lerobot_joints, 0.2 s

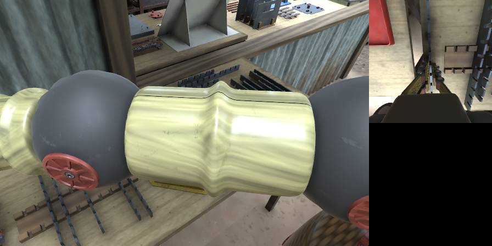R joints -49 72 13 37 0 57 43, 564 625 30, 0 0 -100, 10 -99 0, 6. Torso joints 381. Base. Camera 141 358 662, 61 -38 -69, -50 -86 3
{"j1.pos": -49.4, "j2.pos": 72.1, "j3.pos": 13.2, "j4.pos": 36.6, "j5.pos": 0.0, "j6.pos": 57.3, "j7.pos": 43.4, "grip.pos": 4, "t1.pos": 381.3, "forward.pos": 0.0, "left.pos": 0.0, "turn_left.pos": 0.0}

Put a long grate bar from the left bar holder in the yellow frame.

{"j1.pos": -49.5, "j2.pos": 71.5, "j3.pos": 13.6, "j4.pos": 37.2, "j5.pos": 0.0, "j6.pos": 57.0, "j7.pos": 43.2, "grip.pos": 0, "t1.pos": 381.4, "forward.pos": 0.0, "left.pos": 0.0, "turn_left.pos": 0.0}
